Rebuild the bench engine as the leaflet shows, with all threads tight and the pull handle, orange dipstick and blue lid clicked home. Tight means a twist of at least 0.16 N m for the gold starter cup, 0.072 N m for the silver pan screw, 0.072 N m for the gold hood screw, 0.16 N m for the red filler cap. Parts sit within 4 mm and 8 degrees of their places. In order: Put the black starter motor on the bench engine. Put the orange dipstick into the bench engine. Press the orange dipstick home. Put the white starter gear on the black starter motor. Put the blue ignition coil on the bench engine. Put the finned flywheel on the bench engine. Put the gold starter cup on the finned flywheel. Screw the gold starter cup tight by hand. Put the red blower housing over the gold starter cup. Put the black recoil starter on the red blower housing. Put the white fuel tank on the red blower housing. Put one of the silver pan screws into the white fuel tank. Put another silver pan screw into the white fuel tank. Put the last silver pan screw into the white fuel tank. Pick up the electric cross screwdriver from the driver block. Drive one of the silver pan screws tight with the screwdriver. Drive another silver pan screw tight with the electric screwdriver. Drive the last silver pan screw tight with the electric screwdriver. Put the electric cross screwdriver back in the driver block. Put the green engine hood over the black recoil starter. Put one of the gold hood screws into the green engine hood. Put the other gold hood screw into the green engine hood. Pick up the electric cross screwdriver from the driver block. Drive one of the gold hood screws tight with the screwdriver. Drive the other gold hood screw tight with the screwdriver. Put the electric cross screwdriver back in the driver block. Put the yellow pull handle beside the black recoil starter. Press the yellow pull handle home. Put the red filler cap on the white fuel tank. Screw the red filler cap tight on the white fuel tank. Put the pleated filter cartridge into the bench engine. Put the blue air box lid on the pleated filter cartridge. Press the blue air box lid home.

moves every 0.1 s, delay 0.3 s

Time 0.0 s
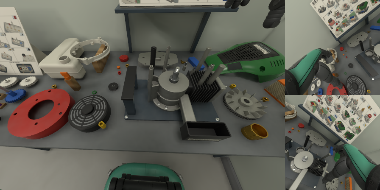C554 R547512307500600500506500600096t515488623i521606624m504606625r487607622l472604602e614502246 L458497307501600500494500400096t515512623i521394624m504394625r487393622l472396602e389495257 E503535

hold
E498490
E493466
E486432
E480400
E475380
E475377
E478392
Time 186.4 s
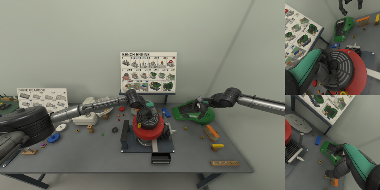C537 R582607350500600500500500600059t515510625i524584626m506584626r490540566l479539559e623538253 L508612347501600500435500424020t517477607i517427608m506455563r490458556l478459551e415561293 E500535

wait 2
L499499500
L499501501
L499503502
L499504501
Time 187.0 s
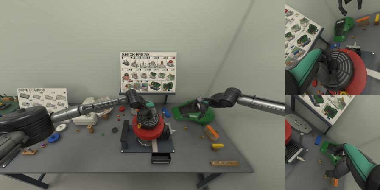C537 R582607350500600500500500600059t515510625i524584626m506584626r490540566l479539559e623538253 L509612347500600500435500424020t517477607i517427608m506455563r490458556l478459551e415561293 E500535

L499504501
L499504500
L500504500
L500504499
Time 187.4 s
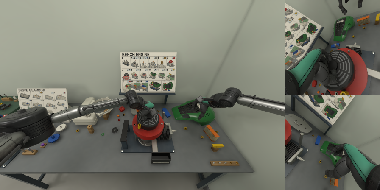C537 R582607350500600500500500600059t515510625i524584626m506584626r490540566l479539559e623538253 L508614348500600500435500424020t517477607i517427608m506455563r490458556l478459551e415561293 E500535

L500504500
L500503500
hold
L500500499
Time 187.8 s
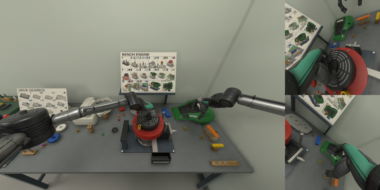C537 R582607350500600500500500600059t515510625i524584626m506584626r490540566l479539559e623538253 L508616348500600500435500424020t517477607i517427608m506455563r490458556l478459552e415562293 E500535

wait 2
Lt499492497i501508497r500499500
L500501500500501500500t500498499i500502499r500499500
Lt500501500i500499500r500501500
L499501500500500500500t500502500i500498500r500501500
Lt500503500i500497500
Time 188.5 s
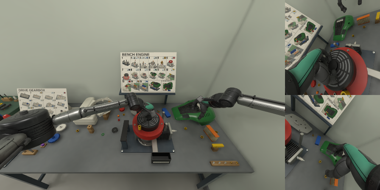C537 R582607350500600500500500600059t515510625i524584626m506584626r490540566l479539559e623537253 L508617348500600500435500424020t517477607i517427607m506455563r490458556l478459551e415563293 E500535

L500499499t500503500i500497500
L500493499t499505501i499495501m500501503r500500502l500501501
L500485500i499497500m500501506l500501504
L500477501t499504500r500501506l500501503
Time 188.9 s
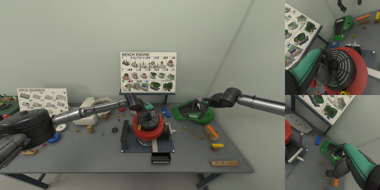C537 R582607350500600500500500600059t515510625i524584626m506584626r490540566l479539559e623538253 L508617348501600500435500424023t517478607i517426607m506455563r490459556l478459551e415563293 E500535

L500472500m500500506r500501504l501502503
L500476500m500500506l501502503
L500485500r500500502l501501503
L500493500r500500502
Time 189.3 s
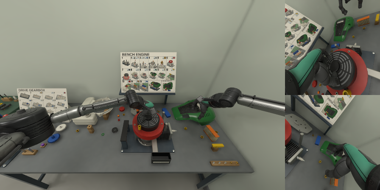C537 R582607350500600500500500600059t515510625i524584626m506584626r490540566l479539559e623538253 L508612348501600500435500424029t516483608i516422608m506456568r490459559l478460554e414561293 E500535

Lr500500502l500500502
Lr500500502
Lr500500502
Ll500500501
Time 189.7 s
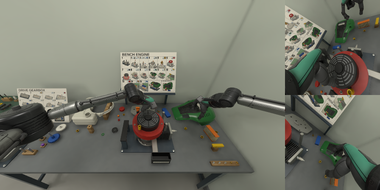C537 R582607350500600500500500600059t515510625i524584626m506584626r490540566l479539559e623537253 L508605348501600500435500424030t516484607i516422607m506456574r490460563l479461558e414558294 E500535

Lt501502504i500497506m500500505
Lt503509512i502488514m499496522
Lt500518516i504479516m498475543
Lt497523512i505479510m499451544
Lt499518505i505489504m500443528
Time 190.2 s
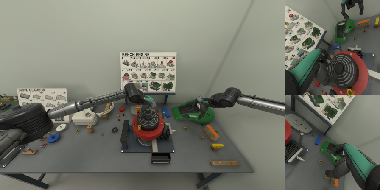C537 R582607350500600500500500600059t515510625i524584626m506584626r490540566l479539559e623538253 L508605348501600500435500424032t516486609i516419611m506457577r490460566l479461559e414558294 E500535

Lt499510500i504496501m502462509
Lt500504499i503498500m502480501
hold
L498500500t499497501i501503501m500504500
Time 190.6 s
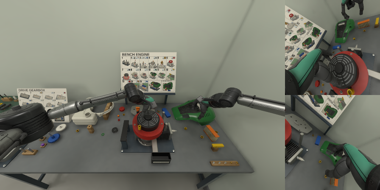C537 R582607350500600500500500600059t515510625i524584626m506584626r490540566l479539559e623538253 L508605348501600500435500424094t516510624i521396625m505405626r490460566l479461559e414558294 E500535

L489502503500498500500t499491502i500509501m500511500
L478504505501496499500t500489501i500511500
L463507509502491498500t500496501i500501500m500500499e474499486
L452509511503487498500t500490501i500503500m500503500r500500498l500499498
